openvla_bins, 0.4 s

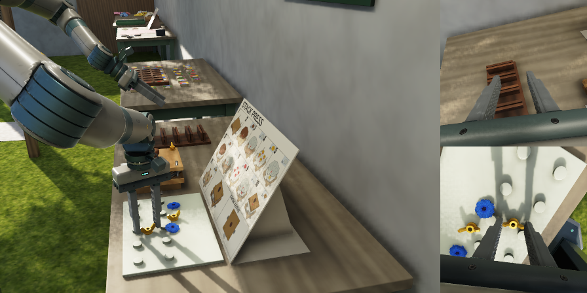R -183 196 1038, 2 93 37, -86 21 -47, 42. L -218 -169 1535, 78 54 32, 12 38 -92, 50. Base. Camera 596, -2 -93 -37

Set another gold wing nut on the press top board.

128 128 128 128 127 128 70 128 128 128 128 128 128 100 128 128 128
